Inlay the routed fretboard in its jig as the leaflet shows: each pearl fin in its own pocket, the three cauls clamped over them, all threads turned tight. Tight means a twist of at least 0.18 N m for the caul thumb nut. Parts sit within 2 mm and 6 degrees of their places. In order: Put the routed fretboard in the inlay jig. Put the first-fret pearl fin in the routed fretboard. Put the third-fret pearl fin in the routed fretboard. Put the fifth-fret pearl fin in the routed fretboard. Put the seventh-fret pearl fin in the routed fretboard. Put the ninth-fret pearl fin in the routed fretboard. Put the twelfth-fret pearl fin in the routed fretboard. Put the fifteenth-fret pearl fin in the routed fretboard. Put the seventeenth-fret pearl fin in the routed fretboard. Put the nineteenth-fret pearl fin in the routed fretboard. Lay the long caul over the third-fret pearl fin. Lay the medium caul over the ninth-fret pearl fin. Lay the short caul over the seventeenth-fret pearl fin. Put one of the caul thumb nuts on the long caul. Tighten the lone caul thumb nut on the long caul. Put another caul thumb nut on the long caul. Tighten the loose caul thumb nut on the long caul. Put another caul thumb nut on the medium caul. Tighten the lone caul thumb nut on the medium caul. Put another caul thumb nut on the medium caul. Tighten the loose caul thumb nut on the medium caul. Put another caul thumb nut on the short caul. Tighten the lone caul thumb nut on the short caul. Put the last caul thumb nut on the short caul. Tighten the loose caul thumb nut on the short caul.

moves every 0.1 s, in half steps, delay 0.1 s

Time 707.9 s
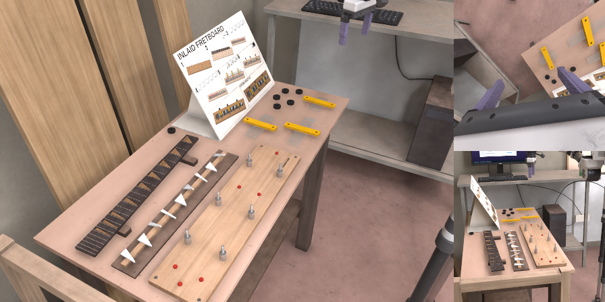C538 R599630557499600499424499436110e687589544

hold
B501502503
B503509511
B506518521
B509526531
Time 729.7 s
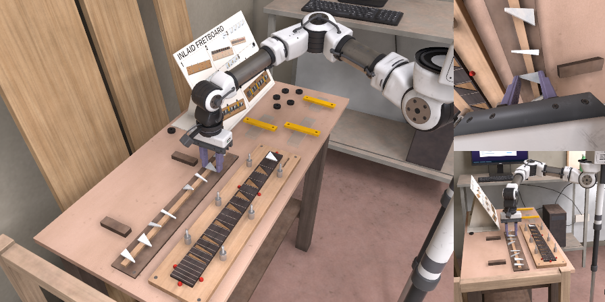C538 R484685464501600499414501550037e559606512

R519434497
R540418493
R573428487
R601454481500500500500
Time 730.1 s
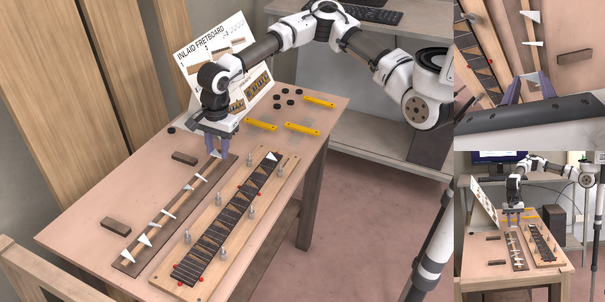C538 R490670463500600499413500550037e563598513

R615484478
R616510476
R590546481
R559572488
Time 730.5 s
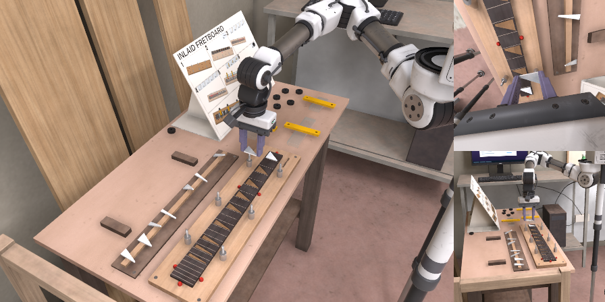C538 R514668459499600500413499550037e578592519

R529568492
R510546497
R503524499
R500510500
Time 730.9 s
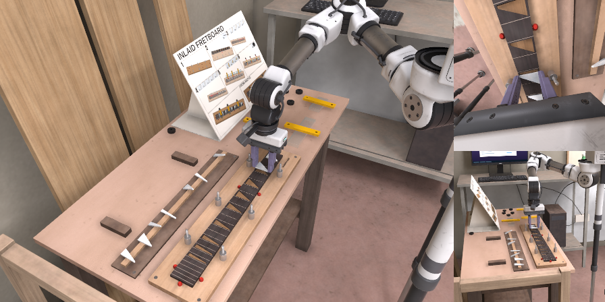C538 R520681458500600499413500550037e580596521

hold
hold
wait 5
R500504500
R498506499
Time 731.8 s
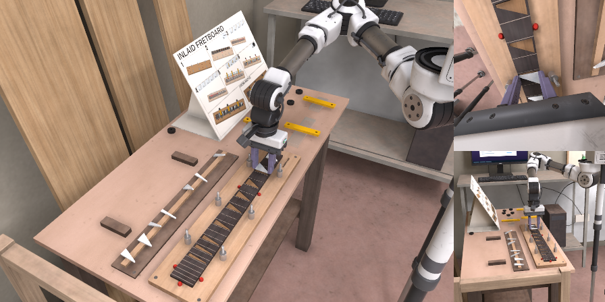C538 R520681458500600500413500550037e579597521

R498506499
R500504500
R500504500
R500504500
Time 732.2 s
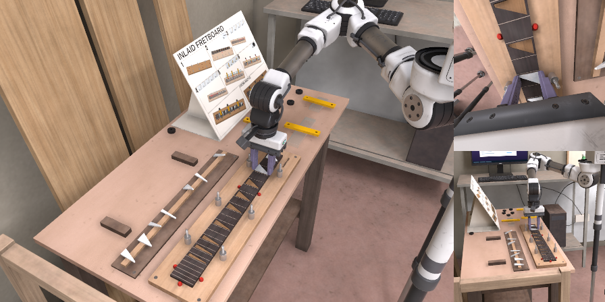C538 R519683458500600500413500550037e579598521

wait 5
R500500500500500500511
hold
hold
hold
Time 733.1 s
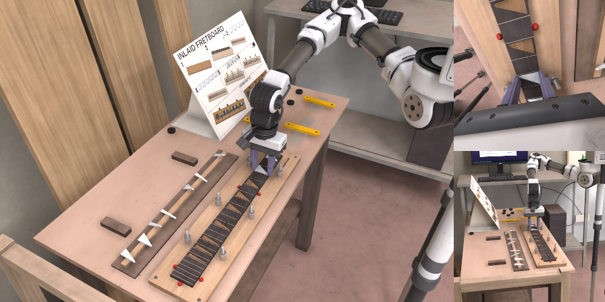C538 R519683458500600500413500550037e579598521

hold
hold
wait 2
R499482497
R492462492
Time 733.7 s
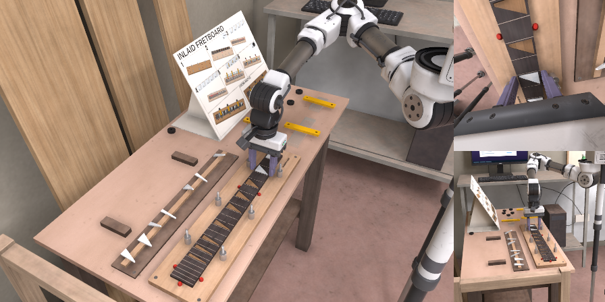C538 R519683458500600500413500550048e579598521

R466446473
R437442453
R414456435
R403476425
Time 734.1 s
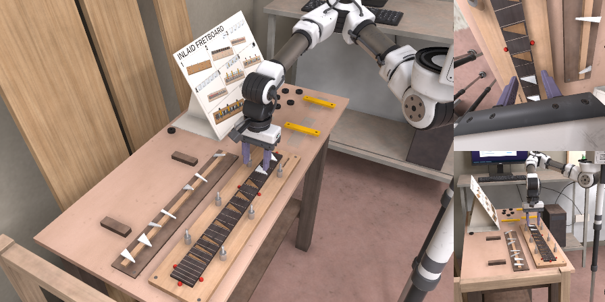C538 R512673452500600499413500550048e572594517

R401490420
R398496421
R396500421
R396500421
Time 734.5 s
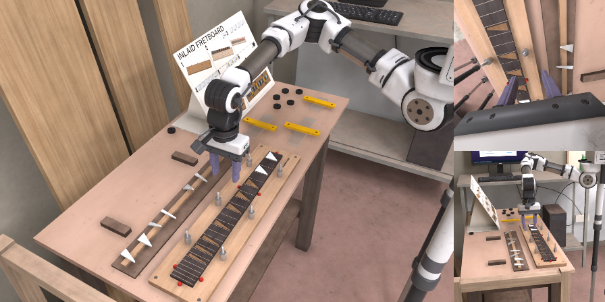C538 R491669435501600499413501550048e551595502

R397500419
R396502421
R396506421
R399512424
